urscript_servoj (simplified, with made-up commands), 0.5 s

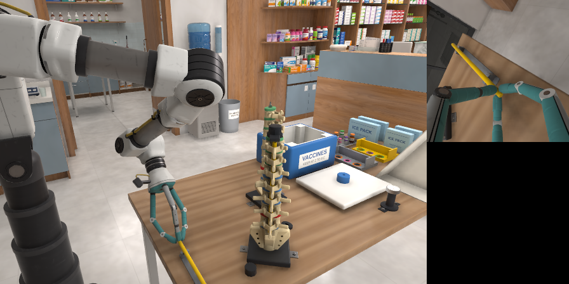R joints 81 21 -136 121 71 -97 24, 336 -243 32, -3 -71 -71, 3 71 -71, 6, tips 0 -8 198, 8 4 199, -10 5 199. Torso joints 408. Base. Camera 111 -860 566, 46 81 -36, 87 -50 -3
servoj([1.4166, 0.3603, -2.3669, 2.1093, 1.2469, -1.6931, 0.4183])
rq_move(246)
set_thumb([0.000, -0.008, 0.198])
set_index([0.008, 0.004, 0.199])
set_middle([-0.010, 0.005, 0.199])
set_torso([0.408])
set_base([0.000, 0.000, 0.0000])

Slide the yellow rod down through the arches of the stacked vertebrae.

servoj([1.6244, 0.4435, -2.2484, 2.3224, 1.4252, -1.7795, 0.4162])
rq_move(255)
set_thumb([0.000, 0.000, 0.195])
set_index([-0.008, -0.004, 0.192])
set_middle([0.007, -0.002, 0.193])
set_base([0.000, 0.000, 0.0005])
